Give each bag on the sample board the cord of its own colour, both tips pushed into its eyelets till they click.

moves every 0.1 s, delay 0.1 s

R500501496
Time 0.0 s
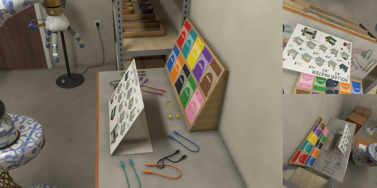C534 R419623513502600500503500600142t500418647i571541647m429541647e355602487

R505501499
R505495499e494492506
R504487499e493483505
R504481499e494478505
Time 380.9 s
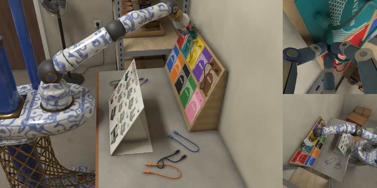C534 R565652633548570553414527542009t500486647i511504647m488504647e471619551

R502501502
R502501501
hold
hold
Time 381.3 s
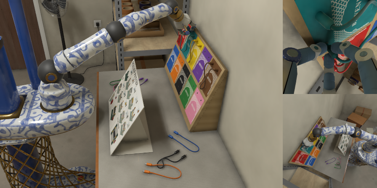C534 R566652634548570553414527542010t500486647i511505647m488505647e471621553

hold
R501501500
R502501500
R503501501
R503500501
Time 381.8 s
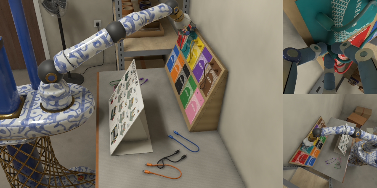C534 R566652634548570553414527542010t500486647i511505647m488505647e471622553

R502501500
R502501499
R502501499
R501502499
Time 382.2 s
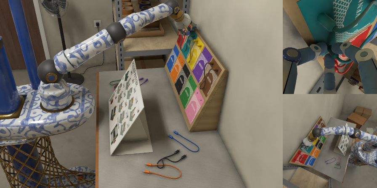C534 R567652634548570553414527542010t500486647i511506647m488506647e471623554

R501502500
hold
hold
hold
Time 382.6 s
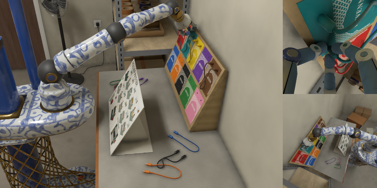C534 R567652634548570553414527542010t500486647i511506647m488506647e471623554

R502501500
R503501500
hold
hold
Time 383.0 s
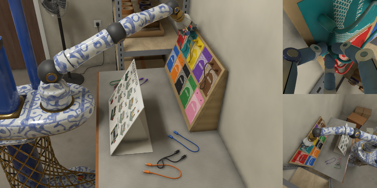C534 R567652634548570553414527542010t500487646i511506647m488506647e471624555

Ri493498497m507498497
Ri498499499m502499499
Ri501500500m499500500
Rt500498500i501501500m499501500
Rt500497500i501501500m499501500
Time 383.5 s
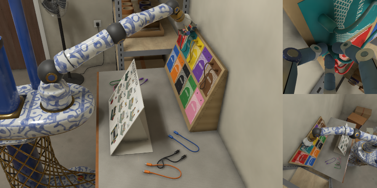C534 R567652634548570553414527542011t500487646i512506647m487507647e471624555

Rt500495501i502502500m498501500
Rt500493502i503502500m497502500
Rt500492502
Rt500491502
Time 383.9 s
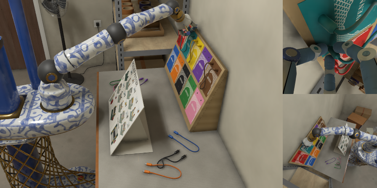C534 R567653634548570553414527542014t500487645i514508647m485508647e471624555

Rt500491502
R502500500499501498500t500491503
R499499501498506493500t500490504
R496500501498511488500
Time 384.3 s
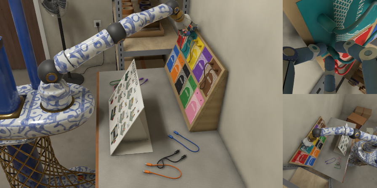C534 R567653634549570552414529543018t500486644i515509647m484509647e471623555

R494503502497515484500t500489504
R493505503496518480500
R494505503495518480500
R495501503496517481500t500499501
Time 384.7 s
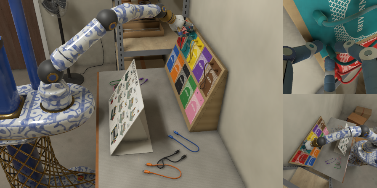C534 R566654635574557536434549557024t500477647i515509647m484509647e459607558

R497497503498512486500t500506499
Rt500507498m500500499
R500500499499502498500t500506498m501500499
R500500500t500503499
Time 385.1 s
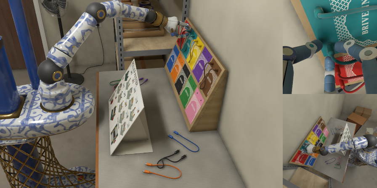C534 R565654635588542521455561565022t500479647i516509647m484509647e448606573

Ri498499500m501500500
Rt500505500i495497499m504498500
Ri495497499
Rt500505500i495498500m504497500
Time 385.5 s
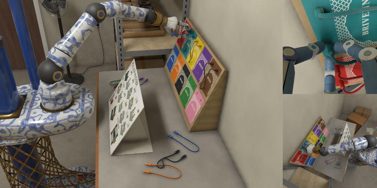C534 R565654635589542520456562565017t500483647i514508647m485509647e447607574

Rt500501500i499500500m501499500
Rt500503498i494497497m505497497
Rt500507496i488494493m511494493
Rt500512494i483491489m517491489
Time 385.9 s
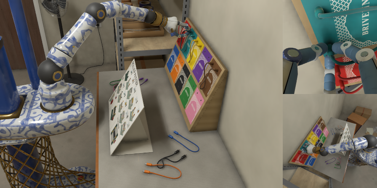C534 R565654635589542520456562565010t500488646i511506647m488507647e447607574

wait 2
Rt500509495
R500500500
R502500500
R503501500
R504502500
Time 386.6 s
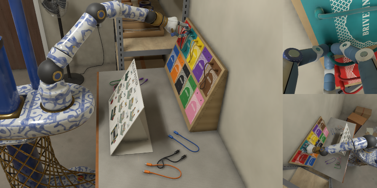C534 R565654635589542520456562565006t500490645i510505646m489506645e448607574

R505502501
R506502501
R506503501
R507504500
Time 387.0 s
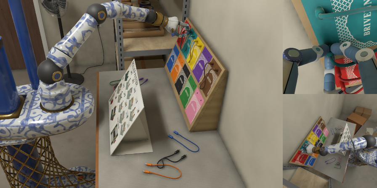C534 R566654635589542520456562565006t500490644i510505645m489506645e449608574

hold
hold
hold
R501500500
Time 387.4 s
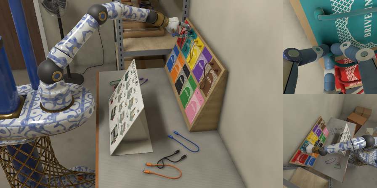C534 R566654635589542520456562565006t500490644i510505645m489506645e449609574

R498499499
R497499499
hold
hold
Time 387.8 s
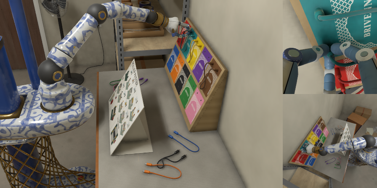C534 R566654635589542520456562565006t500490645i510505645m489506645e449608574

R500499500t500507496i487495493m512494493
R501500500t500502499i496498498m504498498
R500500499t500499500i501500500m499500500
R499499499t500499500i501501500m499501500
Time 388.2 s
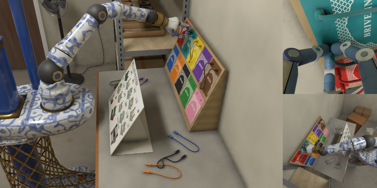C534 R566654635589542520456562565007t500490645i510505646m489506645e449608574

R497498499t500498500i501501500m499501500
R494497498t500498500i502501500m499501500
R485492496t500497500i502501500m498501500
R475487493498498501500
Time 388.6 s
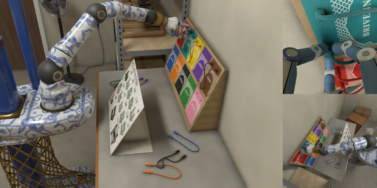C534 R565654635589541520456562565012t500488645i512506646m486507646e447607573

R462488491491493503500t500497501i503502500
R454495489484487505500t500496501m499501500
R453512492481483507500
R456529495481482507500i501502501
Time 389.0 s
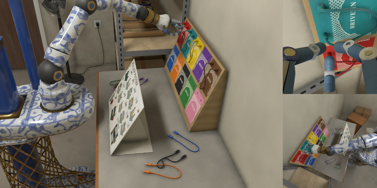C534 R549650631585547524448568551018t500484646i515508646m485508646e437593567

R458539498482482506500t500499501i501501501m499501501
R459541499483481506500
R460542498484480506500
R460543498485480506500
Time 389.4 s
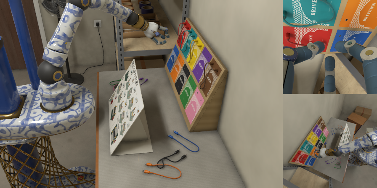C534 R530665630573561531433573514021t500482647i516509647m484509647e433588561

R460543498486479505500
R460542498487478504500
R460542498488478504500
R462542498489478504500
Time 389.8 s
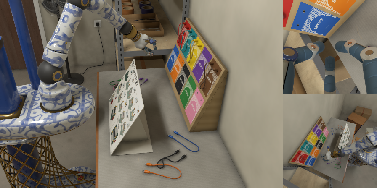C534 R512684629557573538430567477022t500481647i516509647m483510647e433587560

R466541498491480504500e492508520
R471537498492482503500e481511533
R477534501493482502500e488514530
R488537502494482502500
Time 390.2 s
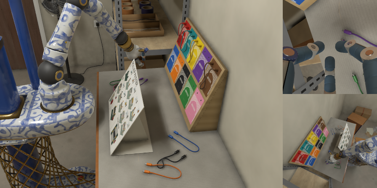C534 R497701629541581542439559446022t500481647i516509647m483510647e429590569

R497539502495482502500
R500533503496485501500
R501523502498490501500
R501511501
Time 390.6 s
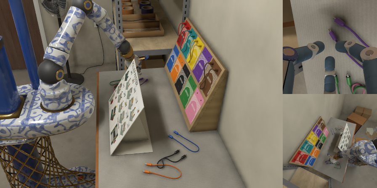C534 R493718630528585544455552428022t500481647i516509647m483510647e433600578

R501502500500499500500
hold
hold
R502506504502507498500
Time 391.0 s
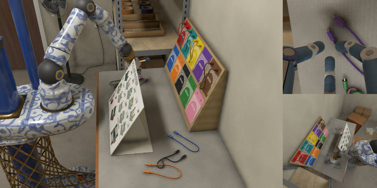C534 R494720631526586545458552426022t500481647i516509647m483510647e435602579

R503513507504515496500
R503518509507520494500
R504519511509522491500
R505517511508520491500
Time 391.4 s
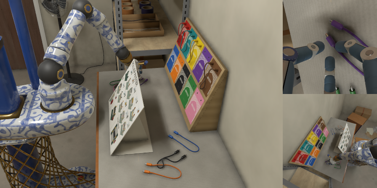C534 R495726633538582543447558438022t500482647i516509647m483510647e428608588

R505515509506515493500
R504512506504508496500
R501508503
R500504501
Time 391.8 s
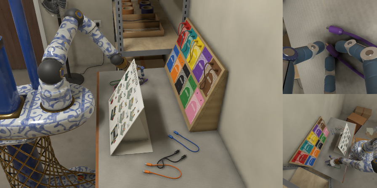C534 R497732637554574540441567456021t500482647i516509647m484509647e414622600

Ri500502500
hold
Ri500504501m499503501
Rm499504501
R500503501500502500500i501505501m498505501
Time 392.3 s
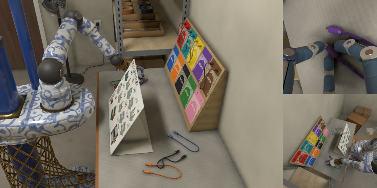C534 R497733637555573541441568457019t500482647i516507646m484507646e413624601

R499504502500504500500
R499504502500503500500
Ri500507502m497506502
Rm497507503
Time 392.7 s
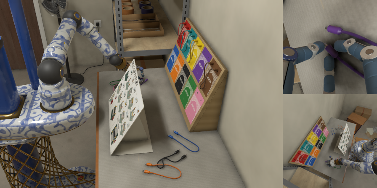C534 R497733637556573539440568459019t500482647i517506646m485507645e412625602

Ri500508502
Rt500505500i490497501m511495499
Ri485496497m513495498
Rm513496498
Rm516496494
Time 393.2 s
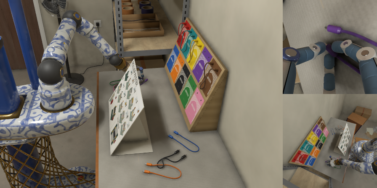C534 R497734637556573538440568459010t500485647i512503647m490504646e412625602

Rm517497493
hold
Ri488501496m515499493
hold
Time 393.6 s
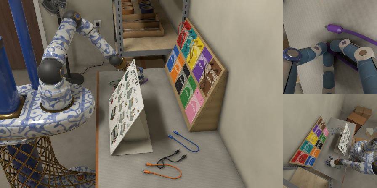C534 R497734637556573539440568459007t500486647i513502647m492501646e412625602

hold
hold
R501498499
R501494499
R501490499
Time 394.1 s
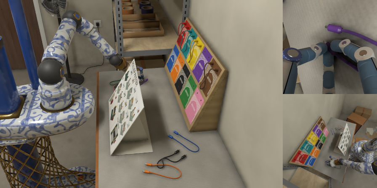C534 R497733637556573538439568459008t500486647i514503648m492502646e412625602

R500487500
R500486500
R500487500
R500492500
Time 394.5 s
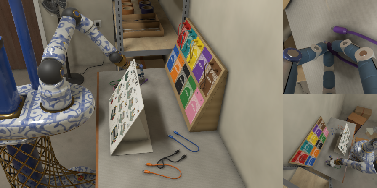C534 R497728637556573539439568459008t500486647i514504648m493502646e412620600

R500497500
hold
hold
R500507500
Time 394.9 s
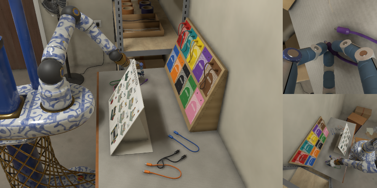C534 R497726637556573538439568459008t500486647i514504648m493502646e412618599

R500514500
R500515500
R500514499
R500509499
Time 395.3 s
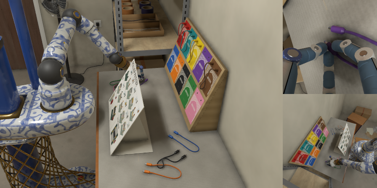C534 R497732637556573538439568459008t500486647i514504648m493502646e412622601

hold
hold
Rt500494500i506503500m491505500
Ri509505500
